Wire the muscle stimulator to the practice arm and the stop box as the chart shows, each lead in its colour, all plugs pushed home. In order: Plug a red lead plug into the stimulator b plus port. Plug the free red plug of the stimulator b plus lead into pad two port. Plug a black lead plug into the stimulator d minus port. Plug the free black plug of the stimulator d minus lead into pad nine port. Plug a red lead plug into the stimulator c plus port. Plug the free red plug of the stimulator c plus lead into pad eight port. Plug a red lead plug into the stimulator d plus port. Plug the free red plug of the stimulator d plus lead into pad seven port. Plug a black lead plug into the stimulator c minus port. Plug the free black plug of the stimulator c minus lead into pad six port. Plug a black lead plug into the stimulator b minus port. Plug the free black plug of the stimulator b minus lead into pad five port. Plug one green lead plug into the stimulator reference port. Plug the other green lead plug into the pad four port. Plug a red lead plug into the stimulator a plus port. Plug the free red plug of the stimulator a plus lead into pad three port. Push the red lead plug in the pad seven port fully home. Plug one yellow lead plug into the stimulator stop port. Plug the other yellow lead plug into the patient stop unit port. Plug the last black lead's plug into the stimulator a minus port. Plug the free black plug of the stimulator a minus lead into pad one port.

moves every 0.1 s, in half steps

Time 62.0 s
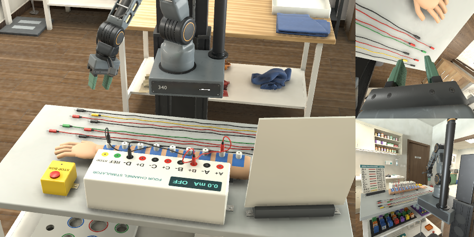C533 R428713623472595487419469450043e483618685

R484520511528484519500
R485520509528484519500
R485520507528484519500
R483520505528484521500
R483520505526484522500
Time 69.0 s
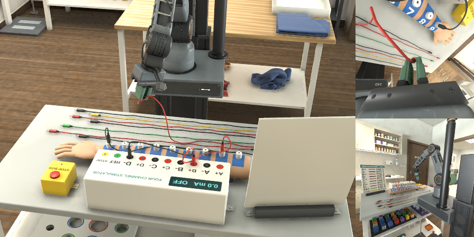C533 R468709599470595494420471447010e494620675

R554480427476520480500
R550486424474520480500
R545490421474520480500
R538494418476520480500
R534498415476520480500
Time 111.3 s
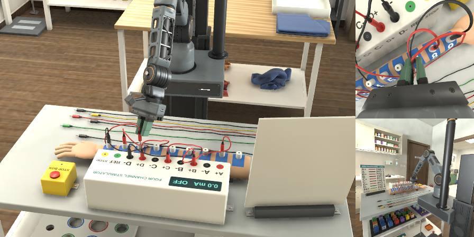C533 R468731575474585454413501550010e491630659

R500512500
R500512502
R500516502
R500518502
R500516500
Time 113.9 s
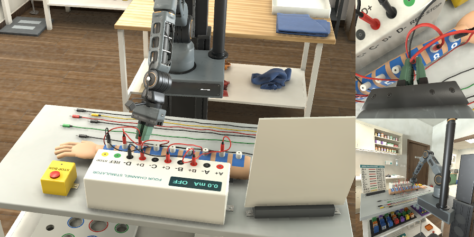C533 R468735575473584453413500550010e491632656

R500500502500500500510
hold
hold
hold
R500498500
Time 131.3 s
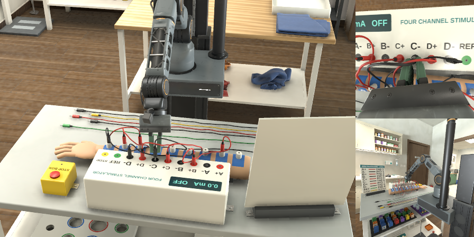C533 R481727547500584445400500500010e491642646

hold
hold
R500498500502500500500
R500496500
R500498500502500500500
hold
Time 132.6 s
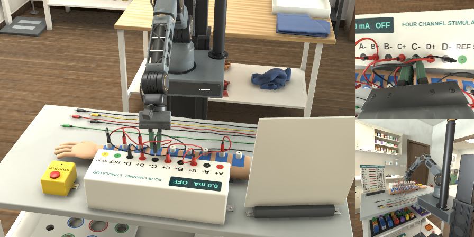C533 R481722547500585447400500500010e491640648

R496486511
R493496517
R488510514
R483520509
R485526505
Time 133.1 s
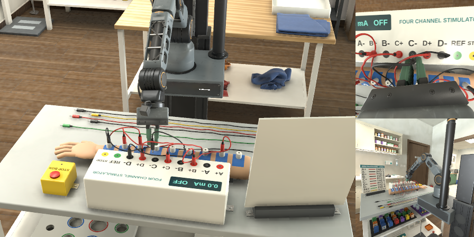C533 R479722550500584446400500500010e490639649

R488522502
R492514499
R497506496
R501502492
R502502487
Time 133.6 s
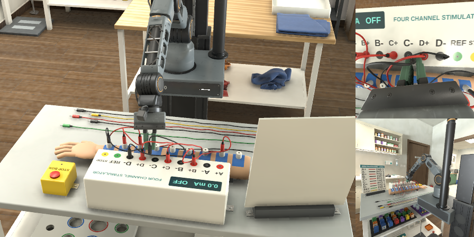C533 R476726549500584447400500500010e489641648

R502502487
R506498487
R511498492
R513500496
R514500500
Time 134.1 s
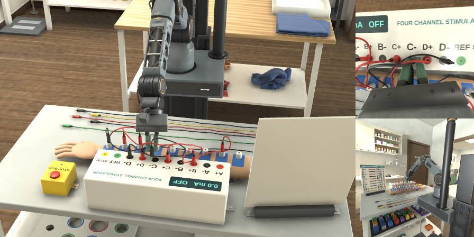C533 R478726547500585447400500500010e490642646

R514500502
hold
R504500499
hold
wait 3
R500502500
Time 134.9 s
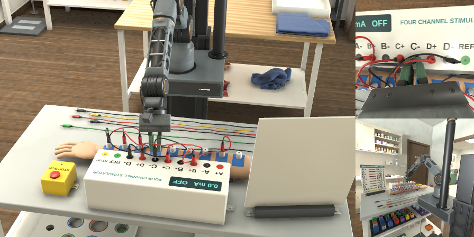C533 R481726547500585447400500500010e491642646

R500506500
R500508500
R500508500
R500512500
R500516500
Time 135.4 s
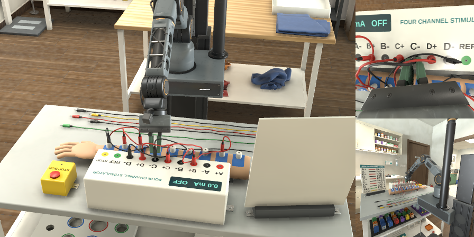C533 R481727547500584446400500500010e491642646

R500520500
R500502498500500500500
hold
hold
hold
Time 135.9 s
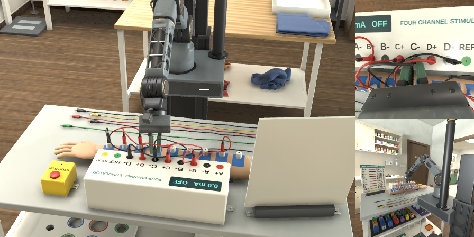C533 R480727547500584445400500500010e491642646

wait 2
R500498500
R500496500502500500500
R500494500506500499500
R500496500510500500500
R500498500
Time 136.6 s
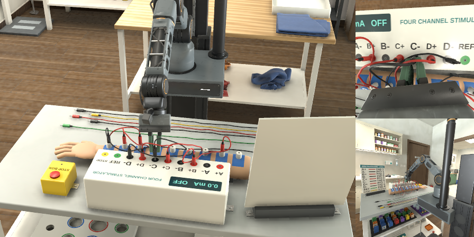C533 R480726547500586449400500500010e491643646

hold
hold
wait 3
R498498502
R499500504
R498504502
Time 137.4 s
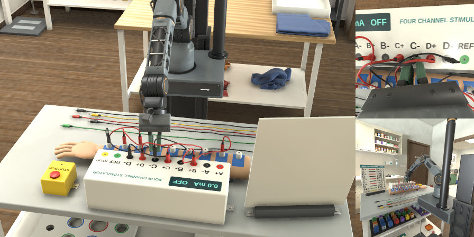C533 R480726547500586449400500500010e491642646

R500508500
R500510500
R500510502
R500512500
R500514500
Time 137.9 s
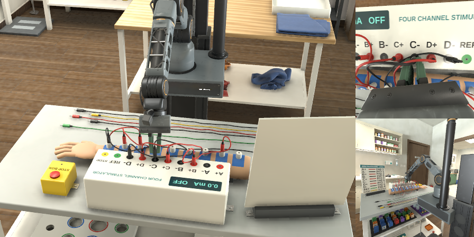C533 R480728547500586449400500500010e490643645

R500514498
R500514498
hold
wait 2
R500504498
R500502498502500500510
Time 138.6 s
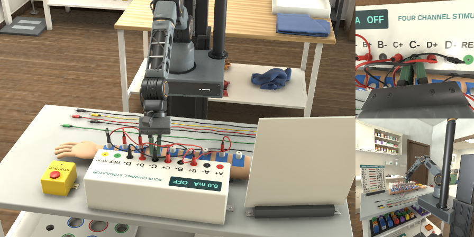C533 R480729547500586449400500500010e490643645

R500500500502500500507
hold
hold
hold
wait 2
R500492498
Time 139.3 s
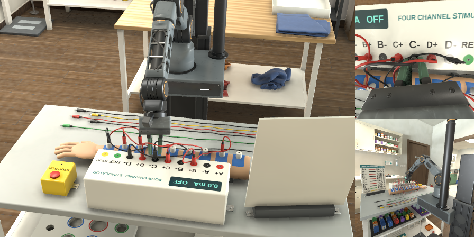C533 R480729547500587450400500500017e490643645

R500486498500500500483
R500490500
hold
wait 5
R500496502
hold
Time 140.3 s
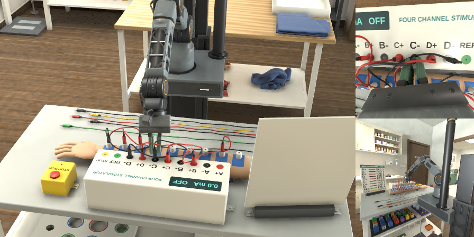C533 R480727547500587450400500500010e491643646

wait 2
R500500502
R500506502
R500510502
R500514502
R500516502
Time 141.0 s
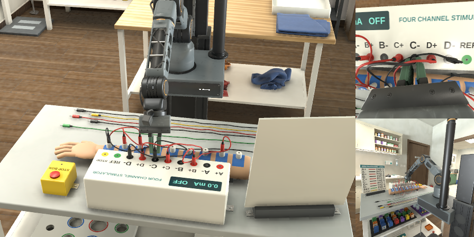C533 R480727547500586449400500500010e490643645

R500520502
R500524500
R500528502
R500532502
R500532502
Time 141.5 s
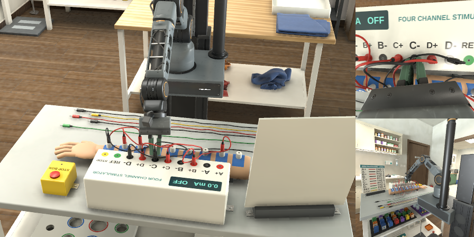C533 R480729547500585448400500500010e490644645

hold
R499522504
hold
hold
hold
R501512504
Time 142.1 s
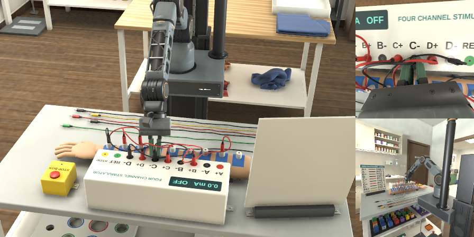C533 R480729547500585448400500500010e490644645

R501504504
R501502504
hold
hold
R500500500500500500500
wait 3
R500500500500500500510
hold
hold
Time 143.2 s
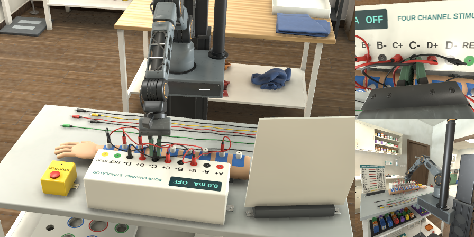C533 R480729547500586449400500500010e490644645

hold
hold
hold
R499492506
R499472516
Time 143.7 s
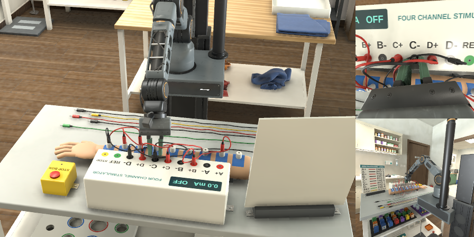C533 R480729547500586449400500500020e490643645

R505454528504504497500
R517444538512512488500
R530446545517520481500
R545458549519522478500
R558470551521522478524
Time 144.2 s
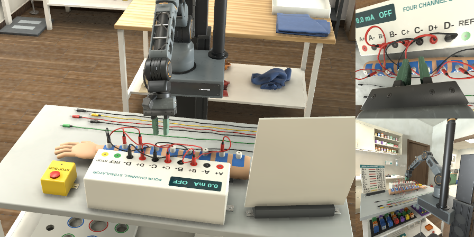C533 R487716558505591458401511513020e493633654

R568482549521522478500
R571488548520522476500
R573496546518522476500
R573500544521524478500
R575502544521524478500
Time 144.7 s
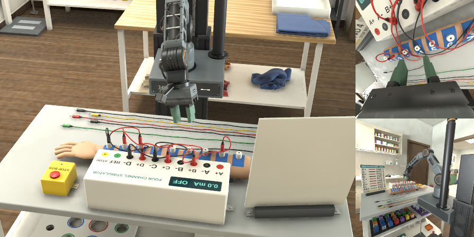C533 R505713571517595472411526537042e498628660

R576504541518522476500
R576506539518522476500
R578508537521522478500
R579510535521522478500
R579512531518522476500
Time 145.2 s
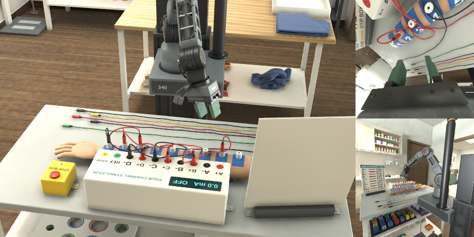C533 R526715581532594484428535560044e503627662

R578512527518522476500
R579514523519522478500
R580518518519522478500
R580518514518522476500
R581520510518522476500
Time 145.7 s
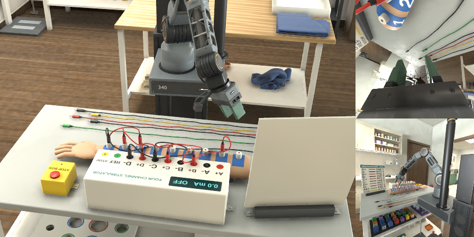C533 R548719587548587491450536579044e509629660

R580522506519522478500
R582524502519524478500
R581524498518524476500
R578526494518522476500
R578528492516522477500
